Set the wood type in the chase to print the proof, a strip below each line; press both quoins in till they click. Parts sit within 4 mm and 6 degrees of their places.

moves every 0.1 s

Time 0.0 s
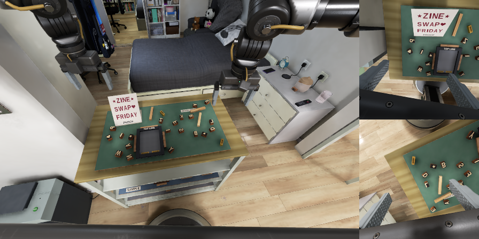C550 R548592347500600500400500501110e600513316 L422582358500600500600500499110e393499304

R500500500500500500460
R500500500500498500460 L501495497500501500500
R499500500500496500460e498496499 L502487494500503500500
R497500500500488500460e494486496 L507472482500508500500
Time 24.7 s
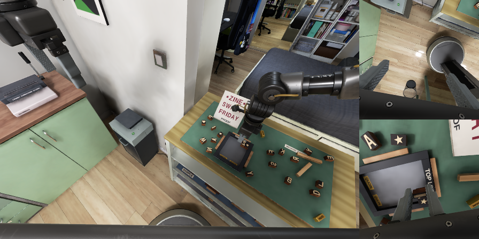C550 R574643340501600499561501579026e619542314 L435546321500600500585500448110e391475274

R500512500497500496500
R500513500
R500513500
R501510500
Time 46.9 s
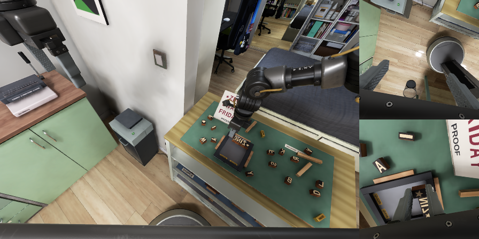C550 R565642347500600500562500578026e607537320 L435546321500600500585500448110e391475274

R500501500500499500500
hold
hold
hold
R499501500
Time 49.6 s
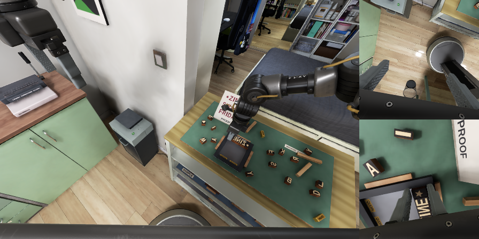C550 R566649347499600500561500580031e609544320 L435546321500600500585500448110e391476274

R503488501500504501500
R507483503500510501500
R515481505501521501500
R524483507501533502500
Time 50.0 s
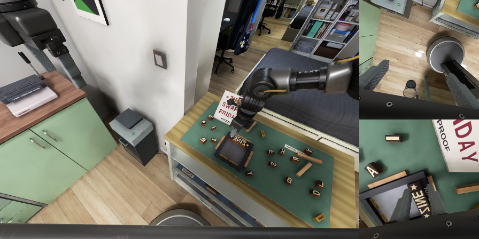C550 R570642349498600502575500566031e612541318 L435546321500600500585500448110e391476274

R533489507501543503500
R538495507501548504500
R540499507501551505494
R540500510500553506500e527508479
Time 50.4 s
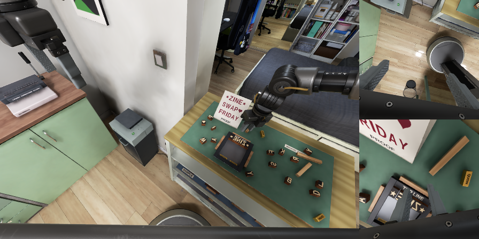C550 R584640352494600505600506506025e625543310 L435546321500600500585500448110e391476274

R536501516500552506500e521507483
R532502522499551506500e513508490
R525505525499547506500
R516509524499538505500
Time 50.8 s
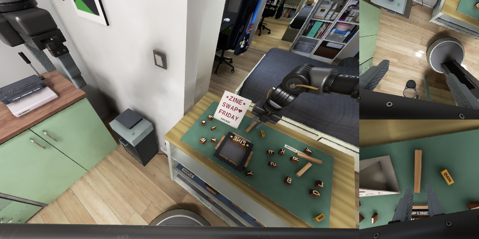C550 R595641359490599509585513448025e630547305 L435546321500600500585500448110e391476274

R509513519499527504500
R504510512500516502500
R502506505500507501500
R500502501
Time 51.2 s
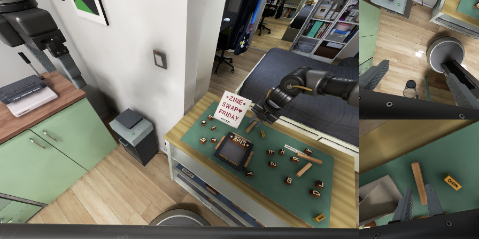C550 R598645365489599511567515427025e629551307 L435547321500600500585500448110e391476274

hold
R499500500
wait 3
R500503500
R499507500
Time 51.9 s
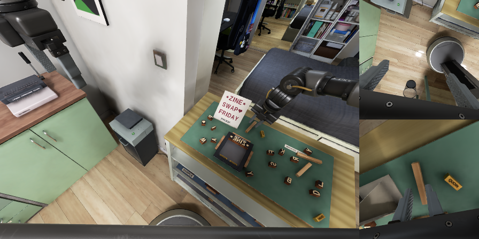C550 R598646365489599511567515428025e629551307 L435546321500600500585500448110e391476274

R499513500
R499515500
R500512499
R500507500
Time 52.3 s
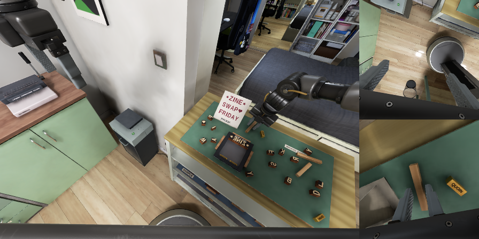C550 R597650365489599511567515428025e628554307 L435547321500600500585500448110e391476274

hold
hold
hold
R500500500500500500476
hold
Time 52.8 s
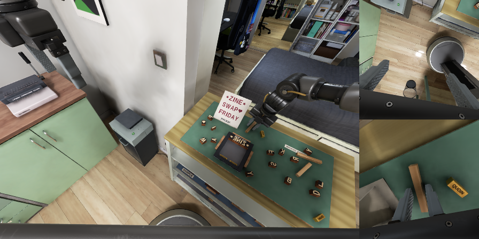C550 R597652365489599511567515428025e628555308 L435547321500600500585500448110e391476274

hold
hold
hold
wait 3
R500495499
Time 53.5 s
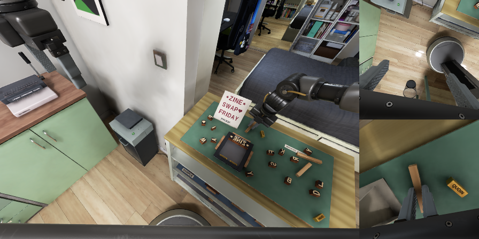C550 R597651365489599511567515428012e628555308 L435547321500600500585500448110e391476274

R500489499
R498480498500503500500
R495476494499508500500
R486477485496519500500
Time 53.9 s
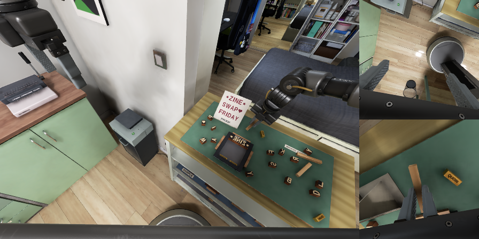C550 R596644363490599511562515423012e629551306 L435546321500600500585500448110e391476274

R477482475494532500500e502492499
R468489466492544500500e499497503
R463496460492552500500e495503505
R461499459492555500500e491507508
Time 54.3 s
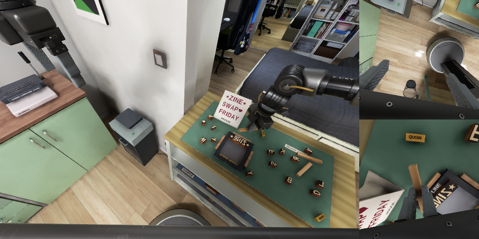C550 R584640350495600506506506400012e629550307 L435546321500600500585500448110e391475274

R462502458493555499500e487507512
R466505463494549498500e482498515
R472508469495541498500e480490515
R481508480497528499500e485490512
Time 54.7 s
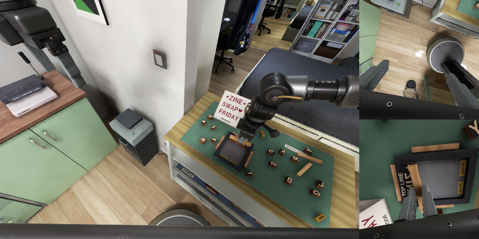C550 R572641337499600501451501413012e623549312 L435546321500600500585500448110e391475274

R490508488498516500500
R496505496499506500500
R499503499
hold
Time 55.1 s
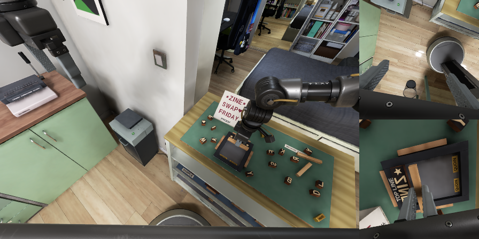C550 R569644334500600500439499420012e620549313 L435546321500600500585500448110e391476274

hold
hold
R499506500502500502500
R499511500503500504500
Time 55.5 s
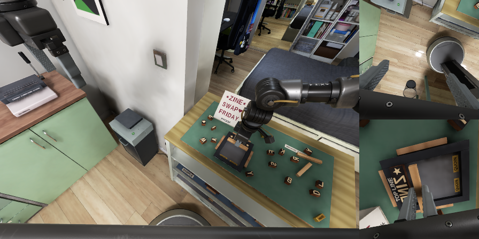C550 R569644334499600501440500420012e621550313 L435546321500600500585500448110e391476274

R499510499504500505500
R500504500503500504500
R501502499502500503500
R501503499
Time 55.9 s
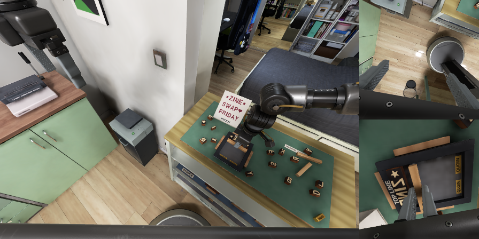C550 R569647334493600505440499420012e625553310 L435546321500600500585500448110e391476274

R501503499
R501503499
R501503500499501498500
R500503500498500497500
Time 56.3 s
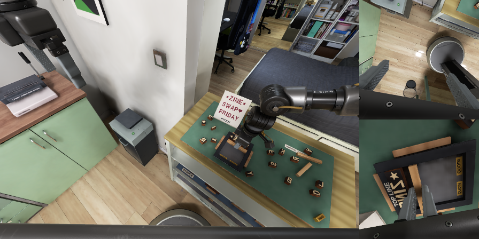C550 R569648334493600504439499421012e625554310 L435546321500600500585500448110e391476274

R500504500497500495500
R499504500497500495500
R499503500
R500502500499500499500
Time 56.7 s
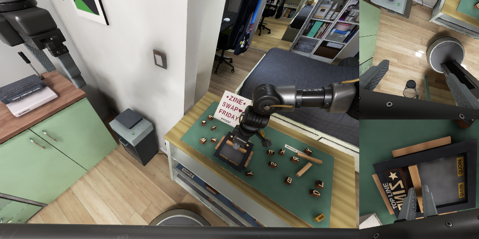C550 R569650334499600501439500421012e620554313 L435546321500600500585500448110e391475274

hold
hold
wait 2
R500500500500500500510
R500500500500500500505
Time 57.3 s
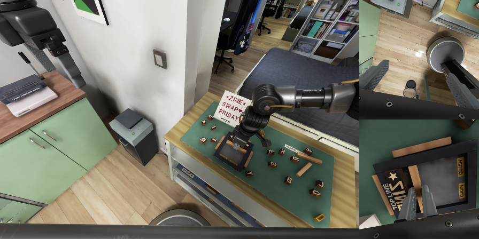C550 R569650334499600500439500421012e620554313 L435546321500600500585500448110e391476274

hold
hold
R500497500
R500494500
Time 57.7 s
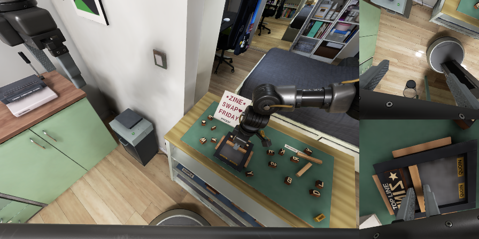C550 R569650334499600500439500421017e620554313 L435546321500600500585500448110e391476274

R498492497
R494493493
R491496489
R489499486499500499500
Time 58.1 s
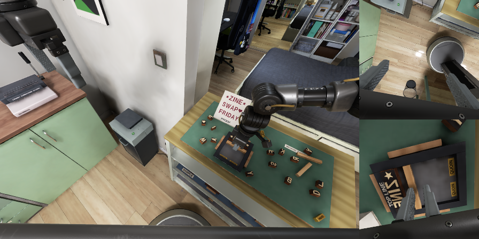C550 R567647331499600500439500421017e620553314 L435546321500600500585500448110e391476274

R490504488
R494508493
R500509499
R505506505
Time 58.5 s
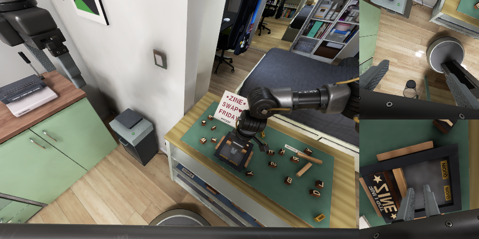C550 R565650329500600500439500421017e618555315 L435546321500600500585500448110e391476274

R507502509
R508500510
R505500507
R503500503
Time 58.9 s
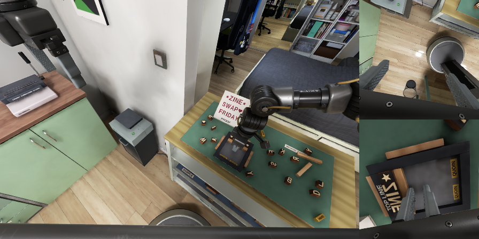C550 R567650332500600499439499421017e619555314 L435546321500600500585500448110e391476274

hold
hold
hold
R500499500
R499497499501500500500
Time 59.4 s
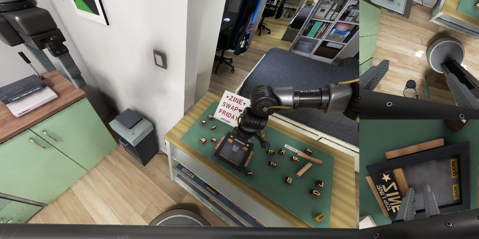C550 R568650332500600499439499421017e619555314 L435546321500600500585500448110e391476274

R499493498
R500489498500498500500
R504483497500493500500
R510479495500485500521e511482493
